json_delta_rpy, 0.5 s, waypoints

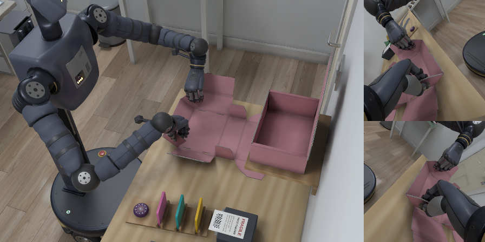R 491 -29 67, 6 0 -100, -1 100 0, 0, tips 15 38 124, 20 50 125, 4 49 125, -12 48 122, -28 49 110. L 491 187 66, 6 0 -100, 0 100 0, 0, tips 16 -37 124, 22 -49 125, 5 -49 124, -13 -48 121, -27 -49 109. Base. Camera 931 -977 1313, -26 61 -74, 94 33 -6

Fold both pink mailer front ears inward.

{"right": {"position": {"x": 28.5, "y": 2.1, "z": -16.3}, "rotation": {"roll": -0.2, "pitch": 19.1, "yaw": -0.6}, "thumb": {"thumb_x": 4.4, "thumb_y": 32.8, "thumb_z": -16.9}, "index": {"index_x": -1.0, "index_y": -17.0, "index_z": -8.4}, "middle": {"middle_x": 1.5, "middle_y": -8.6, "middle_z": -4.5}, "ring": {"ring_x": 1.1, "ring_y": -5.4, "ring_z": -2.4}, "little": {"little_x": 0.1, "little_y": 0.0, "little_z": 0.0}}, "left": {"position": {"x": 28.8, "y": -2.5, "z": -16.6}, "rotation": {"roll": 0.0, "pitch": 19.2, "yaw": 0.6}, "thumb": {"thumb_x": 3.5, "thumb_y": -33.2, "thumb_z": -17.4}, "index": {"index_x": -3.0, "index_y": 18.0, "index_z": -9.0}, "middle": {"middle_x": 0.0, "middle_y": 6.0, "middle_z": -3.0}, "ring": {"ring_x": 2.0, "ring_y": 6.1, "ring_z": -3.0}, "little": {"little_x": 0.1, "little_y": 0.0, "little_z": 0.0}}}
